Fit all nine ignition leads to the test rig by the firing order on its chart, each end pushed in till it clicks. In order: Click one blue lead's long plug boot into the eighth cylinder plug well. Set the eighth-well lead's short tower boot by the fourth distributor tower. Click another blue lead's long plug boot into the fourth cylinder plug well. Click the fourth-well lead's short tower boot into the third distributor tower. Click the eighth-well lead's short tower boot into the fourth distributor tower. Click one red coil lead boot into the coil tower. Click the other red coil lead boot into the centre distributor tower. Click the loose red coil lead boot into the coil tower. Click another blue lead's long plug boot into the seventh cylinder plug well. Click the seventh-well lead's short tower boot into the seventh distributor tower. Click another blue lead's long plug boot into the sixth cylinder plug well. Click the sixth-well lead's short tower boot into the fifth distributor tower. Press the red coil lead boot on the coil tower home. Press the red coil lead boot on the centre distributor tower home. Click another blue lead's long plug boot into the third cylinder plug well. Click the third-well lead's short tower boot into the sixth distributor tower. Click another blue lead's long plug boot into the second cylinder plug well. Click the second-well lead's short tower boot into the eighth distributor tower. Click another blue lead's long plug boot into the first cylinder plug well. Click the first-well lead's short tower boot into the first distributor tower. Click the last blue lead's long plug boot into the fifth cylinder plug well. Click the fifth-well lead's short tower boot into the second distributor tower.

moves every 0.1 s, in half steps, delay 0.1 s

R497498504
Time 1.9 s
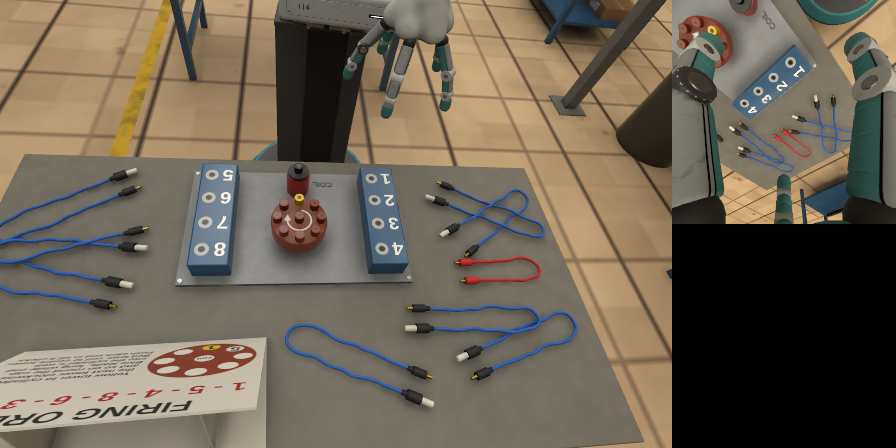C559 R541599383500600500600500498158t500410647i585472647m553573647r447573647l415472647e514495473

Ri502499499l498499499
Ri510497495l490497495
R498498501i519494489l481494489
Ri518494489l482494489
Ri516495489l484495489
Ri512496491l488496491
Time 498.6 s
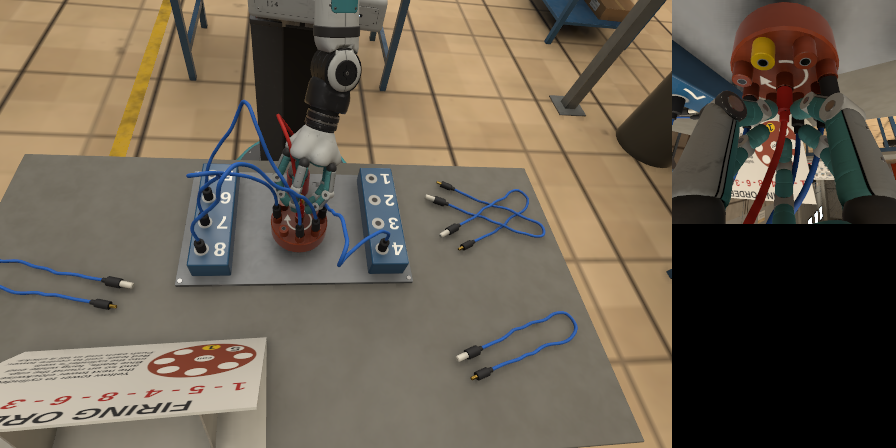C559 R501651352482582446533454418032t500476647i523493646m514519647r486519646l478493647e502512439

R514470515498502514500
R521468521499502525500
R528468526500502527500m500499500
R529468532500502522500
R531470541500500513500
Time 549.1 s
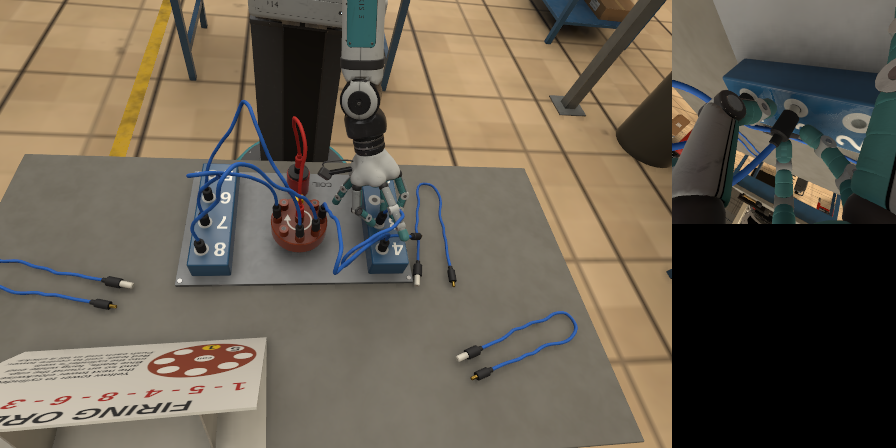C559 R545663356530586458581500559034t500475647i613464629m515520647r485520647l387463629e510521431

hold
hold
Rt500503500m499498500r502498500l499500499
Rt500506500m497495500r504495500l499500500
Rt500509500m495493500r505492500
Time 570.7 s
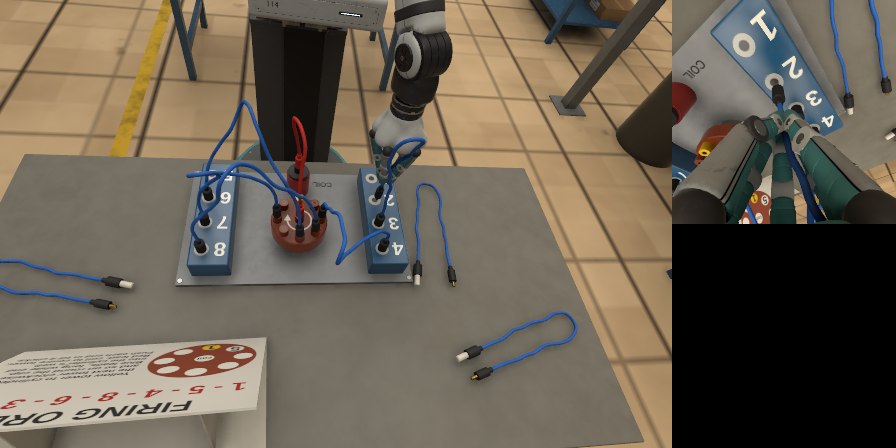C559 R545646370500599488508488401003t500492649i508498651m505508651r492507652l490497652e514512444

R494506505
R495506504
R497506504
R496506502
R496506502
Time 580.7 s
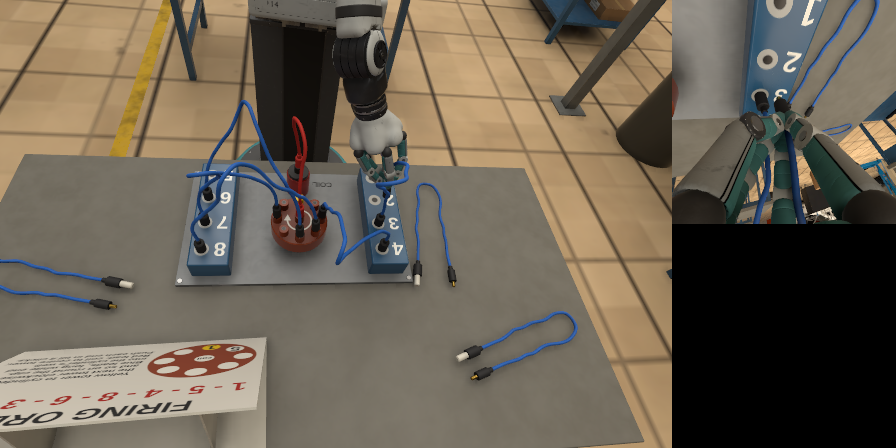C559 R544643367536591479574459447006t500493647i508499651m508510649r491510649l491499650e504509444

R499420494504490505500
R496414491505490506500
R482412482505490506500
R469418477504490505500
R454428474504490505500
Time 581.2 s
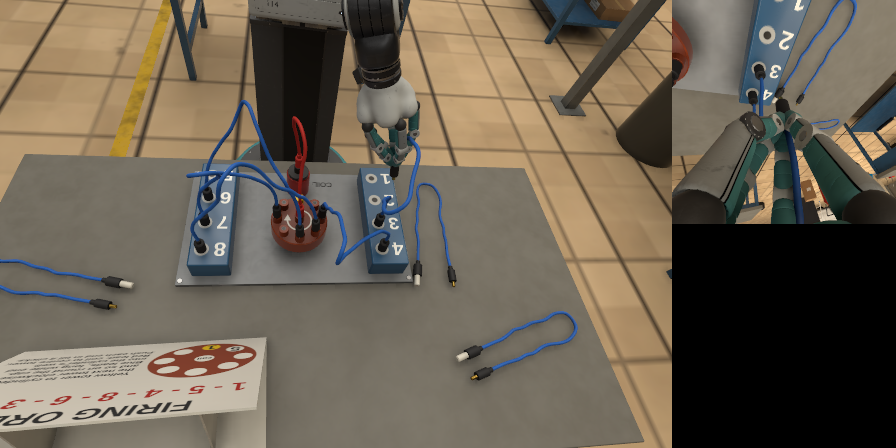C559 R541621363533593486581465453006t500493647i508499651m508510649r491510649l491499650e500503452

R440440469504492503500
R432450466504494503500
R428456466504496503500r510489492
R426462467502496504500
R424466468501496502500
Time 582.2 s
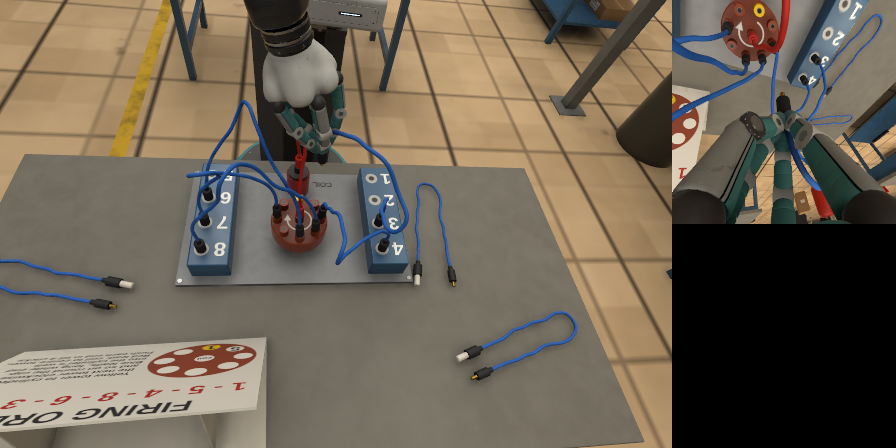C559 R505604348530595492585470458006t500493647i508499651m508510649r491510649l491499650e489505448

R432504493
R437504493
R444502494
R466500499
hold
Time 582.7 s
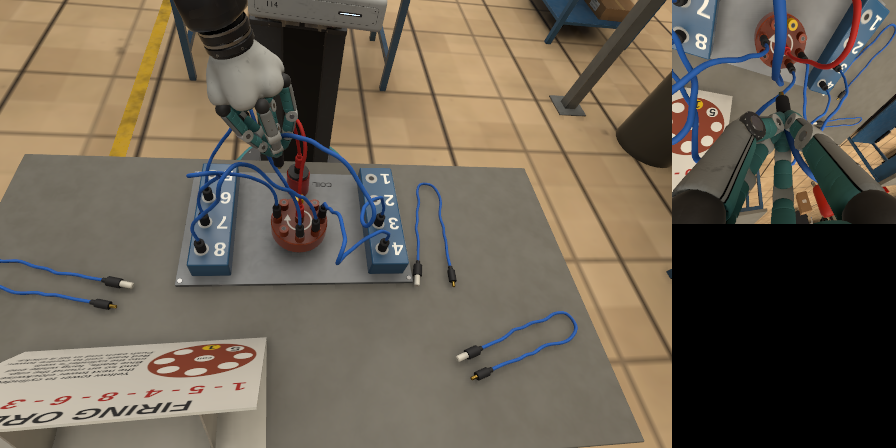C559 R488605346530595492585470458006t500493647i508499651m508510649r491510649l491499650e483508444

hold
hold
hold
hold
R488512497501498502500
R477524494501496502500
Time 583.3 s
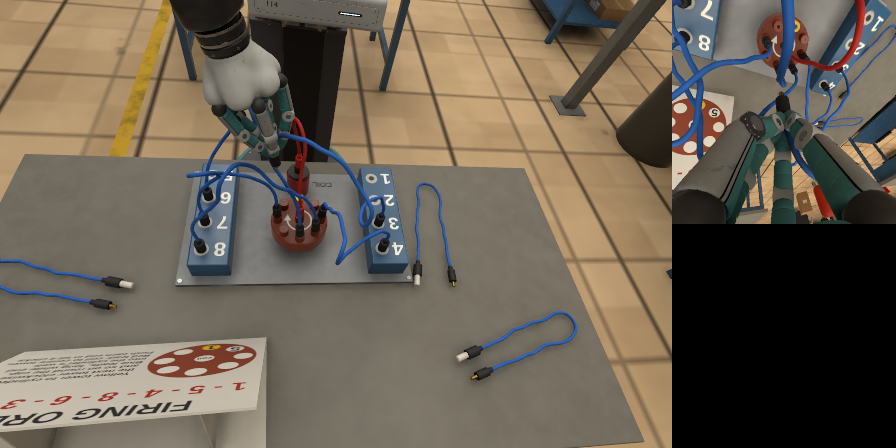C559 R488606346530595493586470458006t500493647i508499651m508510649r491510649l491499650e483508443

R472530494501496502500
R475530494502496504500
R484534495
R494538496
R504538498498500501500
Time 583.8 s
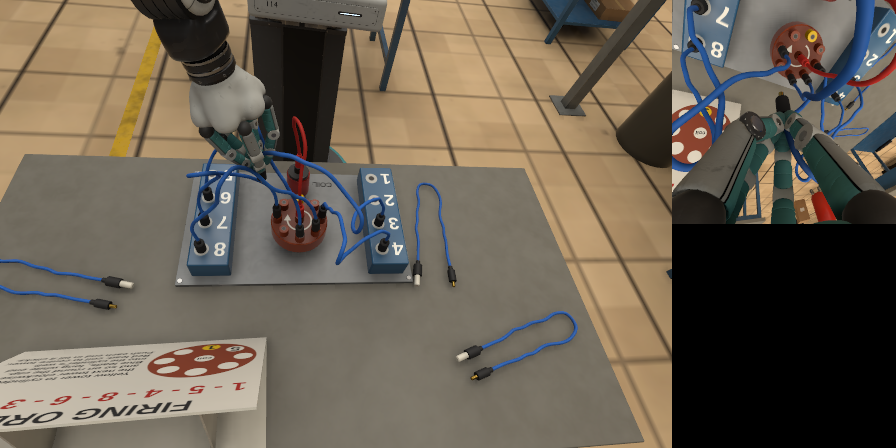C559 R482615343528596495588473460006t500493647i508499651m508510649r491510649l491499650e480513438

R511536499
R513536500
R513536500500500500500
R513536500
R515536499
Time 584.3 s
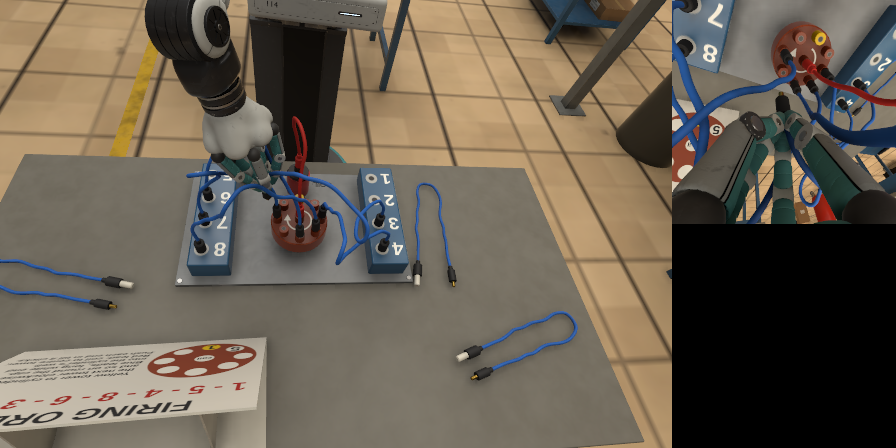C559 R485625343527596495588473461006t500493647i508499651m508510649r491510649l491499650e481516434

R515536499
R513532500
R507518501
hold
hold
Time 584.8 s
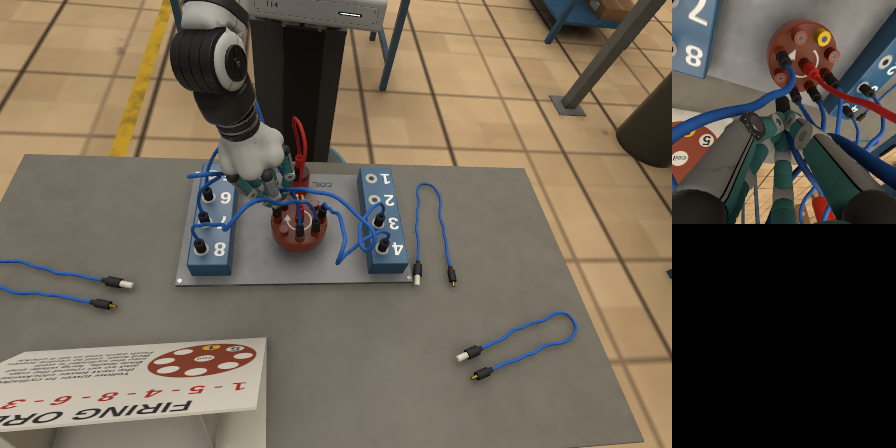C559 R489634342527596495588473461006t500493647i508499651m508510649r491510649l491499650e482519431

hold
hold
R504510503498500501500
R509522505495500504500
R512528505495500504500
R511524504495500503500
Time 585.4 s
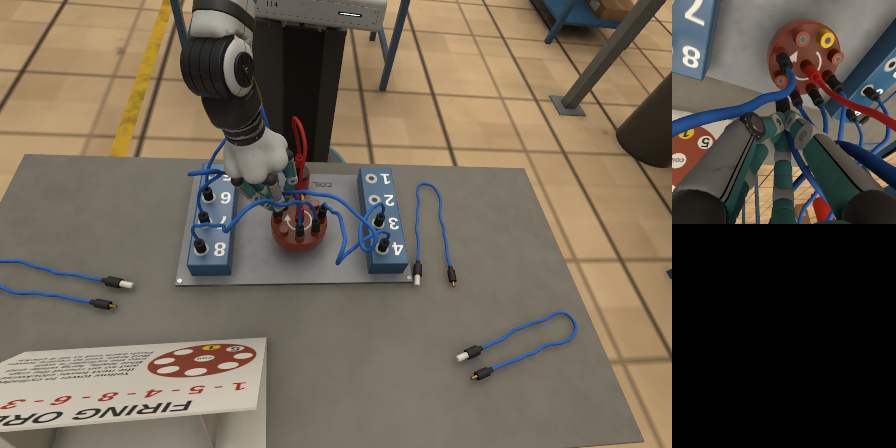C559 R491638342525597493589474461006t500493647i508499651m508510649r491510649l491499650e484519430

R508524503496500502500
R504520503
R502520504
R502518504
R501512502
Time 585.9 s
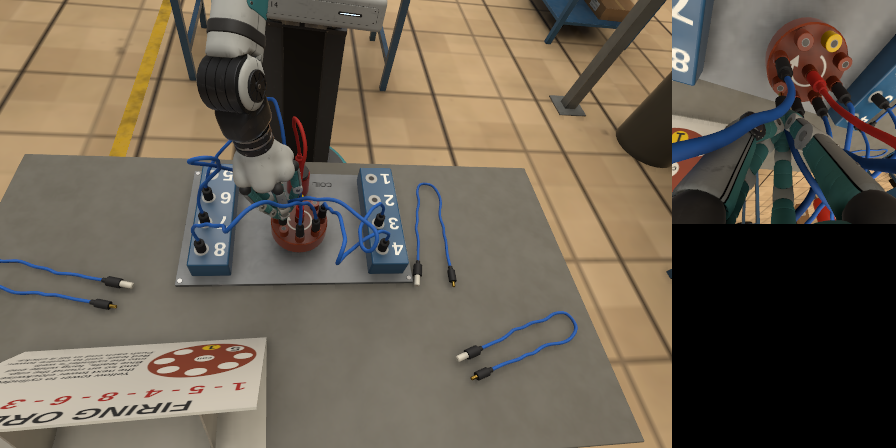C559 R492644342524597492589475462006t500493647i508499651m508510649r491510649l491499650e484521428

hold
hold
hold
hold
hold
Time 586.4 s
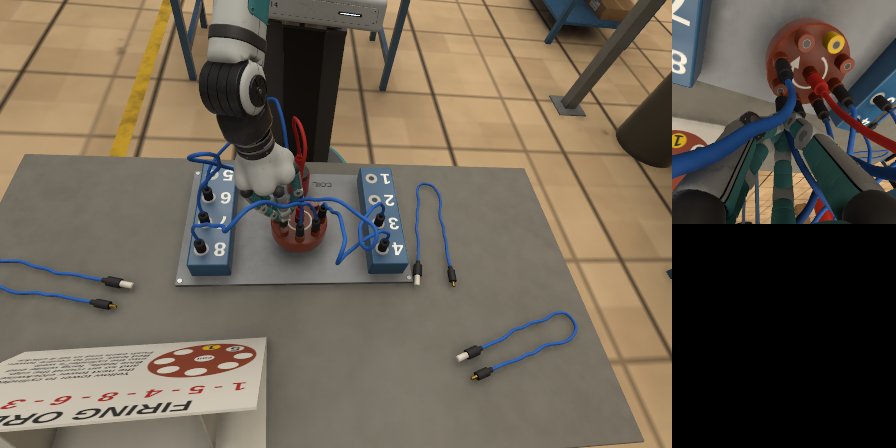C559 R492645342524597491589475462006t500493647i508499651m508510649r491510649l491499650e484522428

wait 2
R499502503
R499506503
R499508503
R499506503
R499506503
R499506503
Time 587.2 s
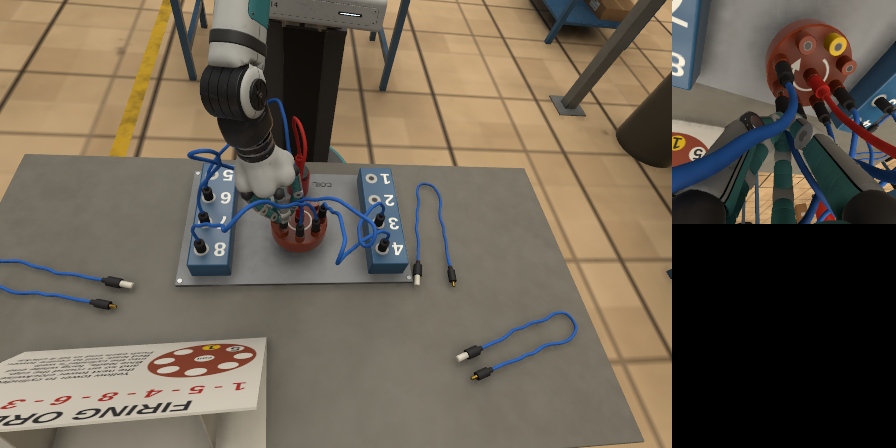C559 R492647342524597492589475462006t500493647i508499651m508510649r491510649l491499650e484522427

hold
hold
hold
R501504502
R504506503
R504510503
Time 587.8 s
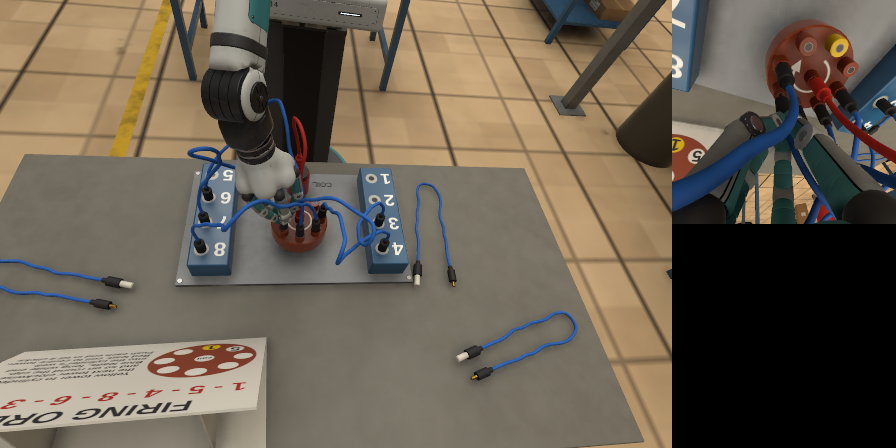C559 R493648342524597491589474462006t500493647i508499651m508510649r491510649l491499650e484523427

R502512504
R499516503
R499518503
R500518504
R500522504
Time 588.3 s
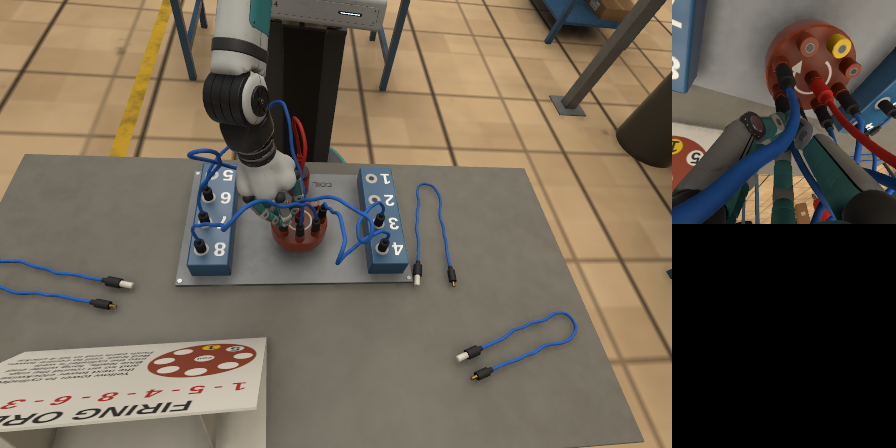C559 R493649342524597491589474462005t500493647i508499651m508509649r492509649l491499650e484524426

R500522504
hold
hold
R500518504
R501514506
R501510506
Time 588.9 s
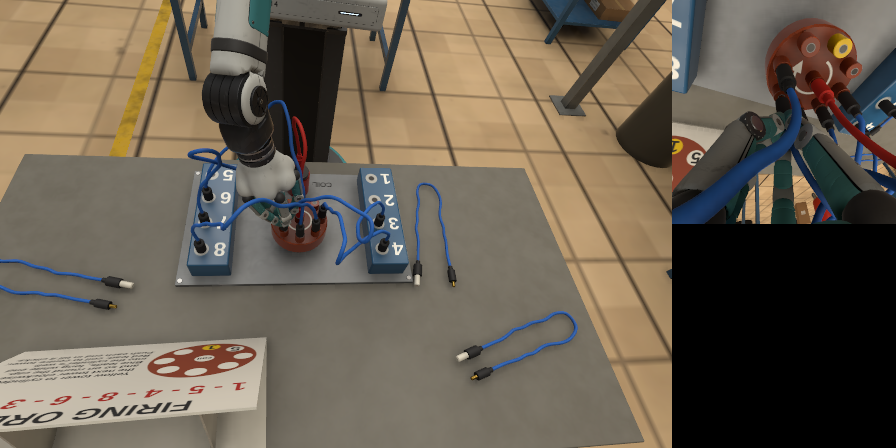C559 R493649342524597491589474462005t500493647i509498651m508509649r492509649l491499650e484524426

R500506504
R498506505
R499504507m491490493
R499506507
R499508507
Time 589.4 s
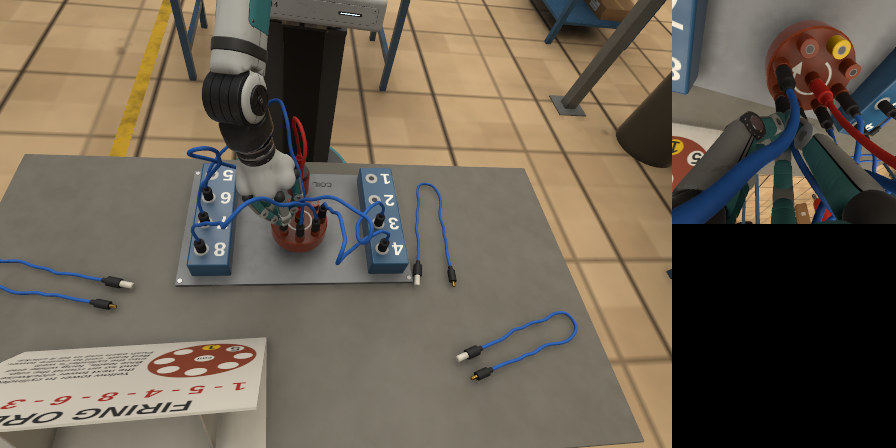C559 R492649343524597491589474462005t500493647i509498651m508509649r492509649l491499650e484523427

R499506507500500500500
R499506507
hold
hold
hold
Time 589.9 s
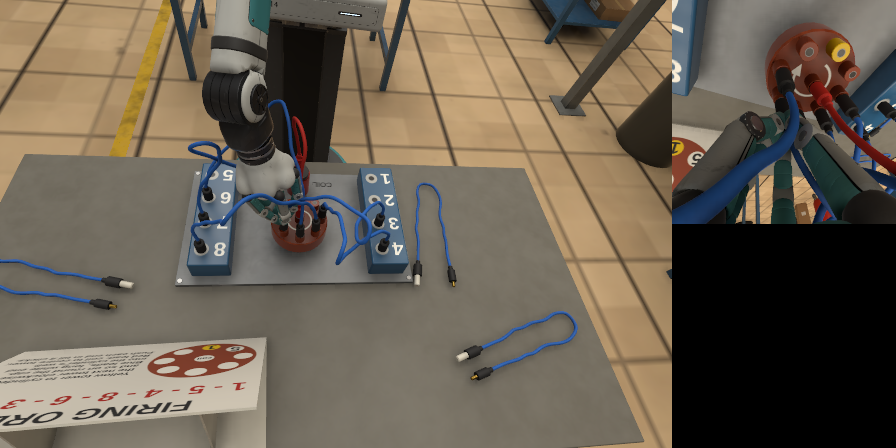C559 R492649343524597491589474462005t500493647i509498651m508509649r492509649l491499650e484523427

R500508504
R500512504
R500514504
R500516504
hold
hold
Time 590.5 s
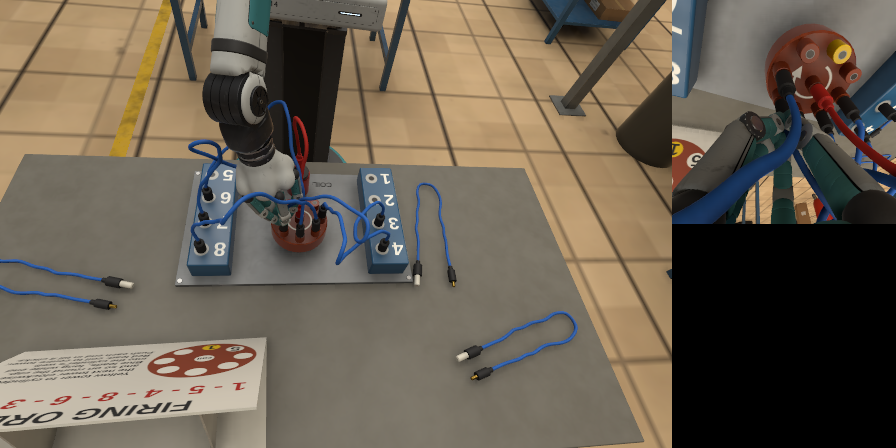C559 R492651343524597491589474462005t500493647i509498651m508509648r492509649l491499650e484524426

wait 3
R502512504
R502514504
Ri485504492m491490493r510489493
Rt500508495i483504491m490489492r510488492l516503491
Rt500509495i482505490m489488491r511487491l517504491
Rt500510494i481505489m488487490r512487490l518504490
Rt500511494i479506489m488486490r512486490l519505489
R500508504i478506488m487485489r513485489l521505488
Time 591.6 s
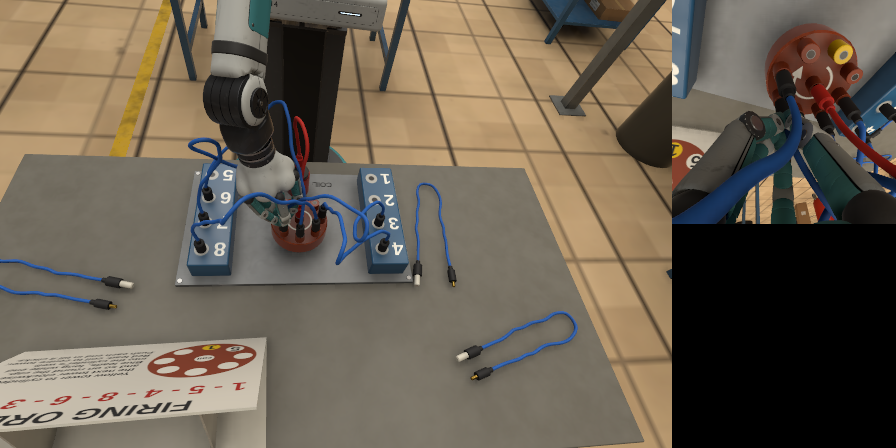C559 R492651343524597491589474462004t500493647i509498651m508508648r492508648l491499650e484524426

R500504504t500512493i477507486m486484488r514484487l522505487
R502500504t500509495i480506489m488487490r512486490l518504490
R502498504t500506497i486504493m491491494r509490494l513503493
R500498504
Rr509490493
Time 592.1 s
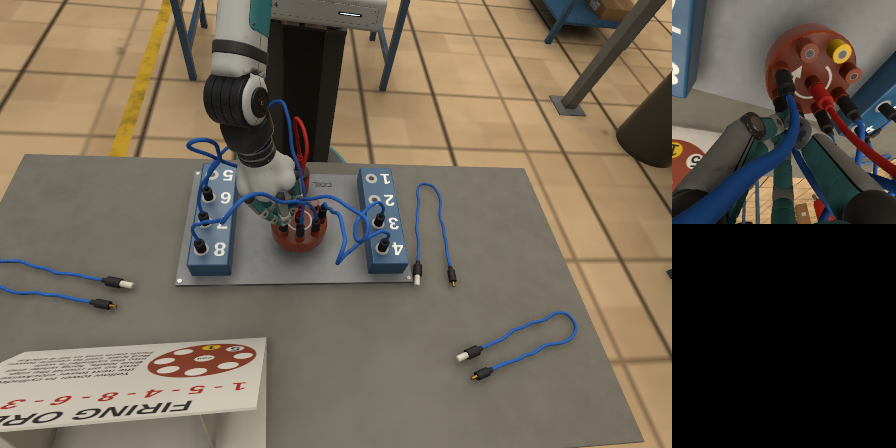C559 R493650343524597491589474461004t500493647i509497651m508508648r492508649l491497651e484523427

Ri485505493l515504493
hold
hold
R499498503
R499496503
R499496503
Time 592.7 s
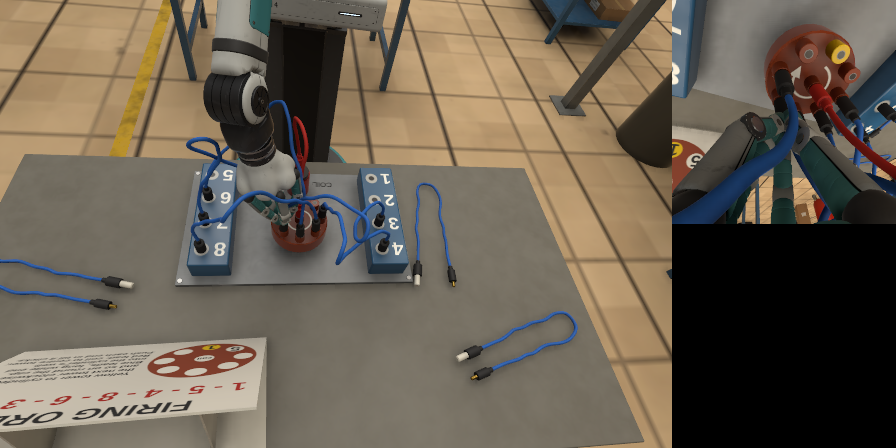C559 R493650344524597491589475462004t500493647i509497652m508508649r492508649l491497651e484523427

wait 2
Rt500505497i487504494m492492494r508492494l513504494
Rt500496499i497501496m497500496r503499496l503501496
Rt500485501i511496498m503508497r497508497l492497496
Rt500485500i514495497m505510498r495510498l488496495
Ri514495498m505510498r495510498
Ri507498498m505508500r496506500
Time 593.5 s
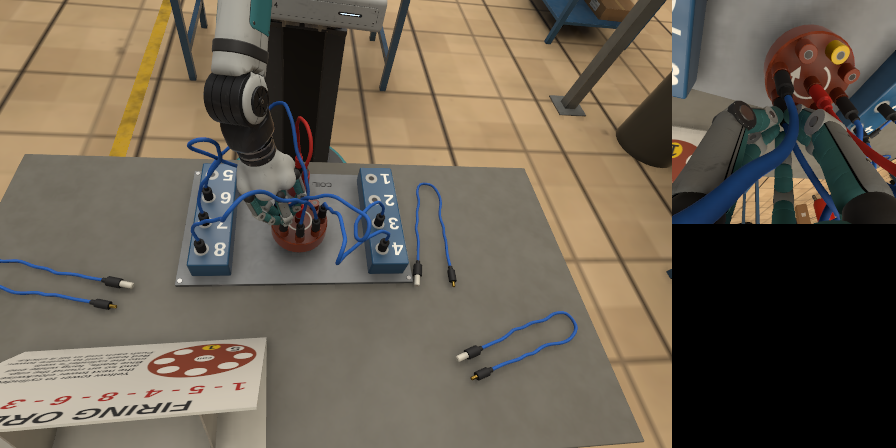C559 R493650344524597491589475462019t500482647i515495649m510513646r490513646l486495647e484523427

Rm504506500r498502500
Rm503504501r500500501
hold
Rm502502501
R498492501
R497482499m501500502
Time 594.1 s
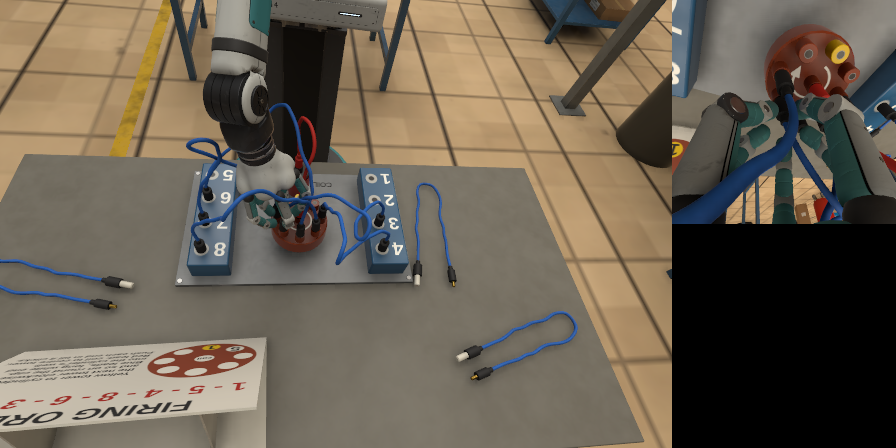C559 R492650344524597491589474461031t500477647i522493647m514521646r486519647l478493647e484523427

R496474500
R494472501
R491468500m500499500
R488464499
R487462502m499498499
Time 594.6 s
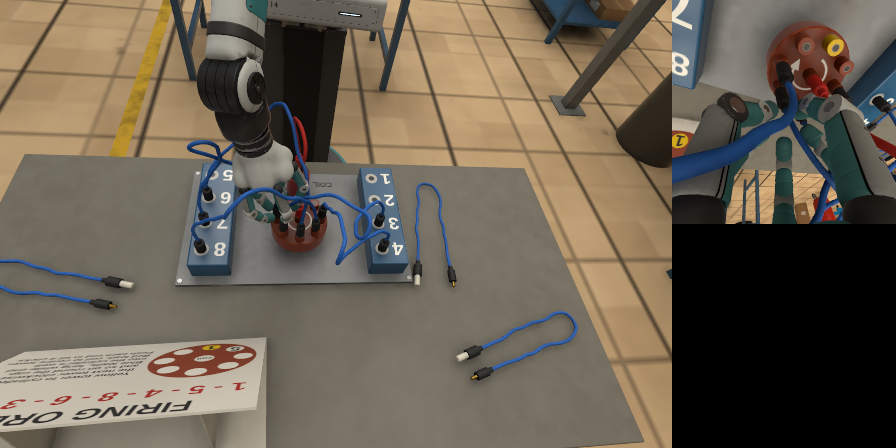C559 R491643343524597491589474462032t500477647i522493647m516521648r487518647l478493647e484520430

R487460502
R489460501m498498499
R489462501m498499499
R492472502
R495486503
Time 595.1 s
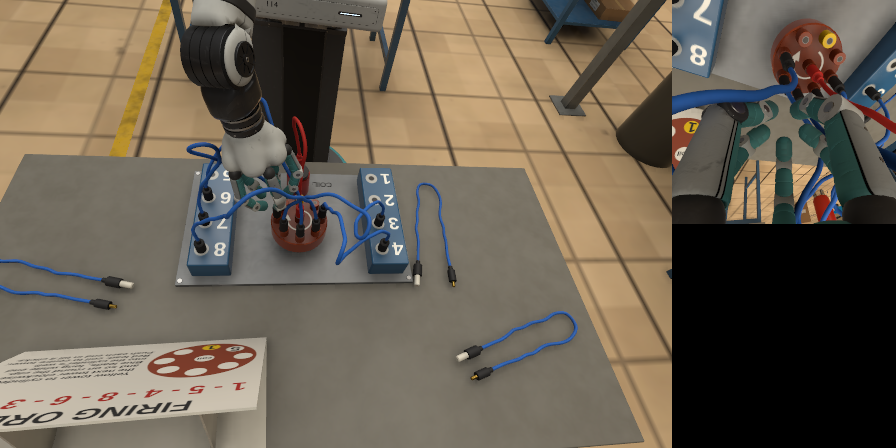C559 R488633343524597491589474462030t500477647i522493647m514519647r487518647l478493647e483516434

hold
hold
hold
R493478504
R486458503
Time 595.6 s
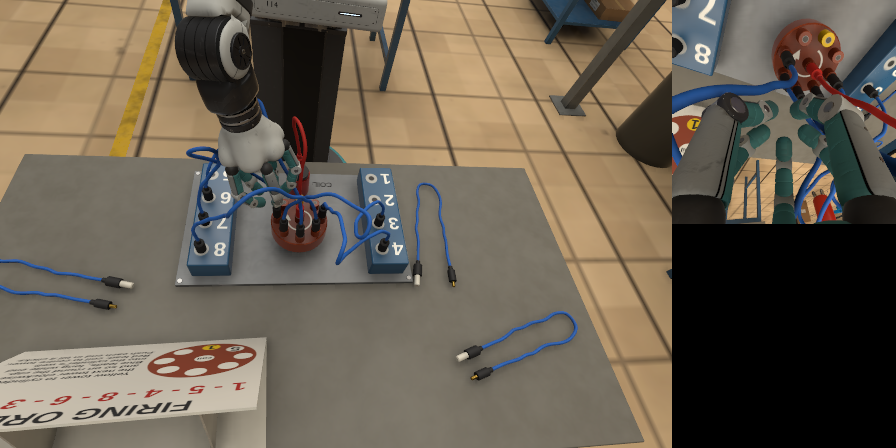C559 R488631343524597491589474462030t500477647i522493647m513519646r487518647l478493647e483516434

R480448505
R480446505
R482444504
R487444506
R494442510498504501500
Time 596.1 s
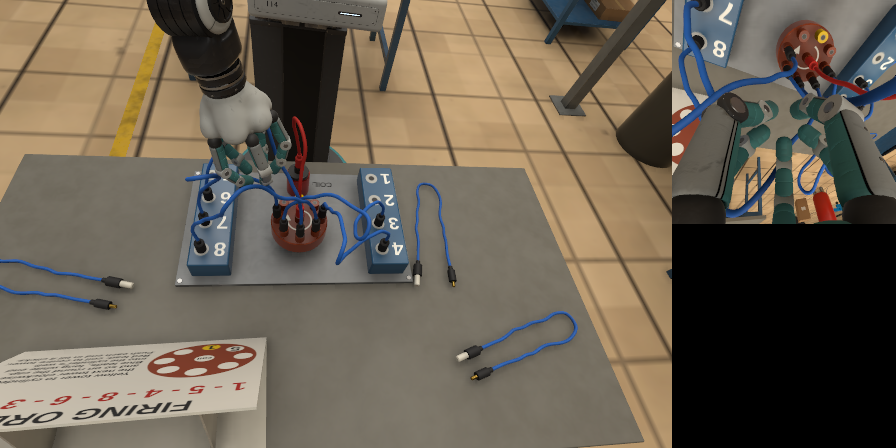C559 R483616344524597491589474462030t500477647i522493647m513519646r487518647l478493647e482511440

R499438512497508504500
R508434516497510504500
R515434517495512504500
R517440516495510504500
R514450515497508504500
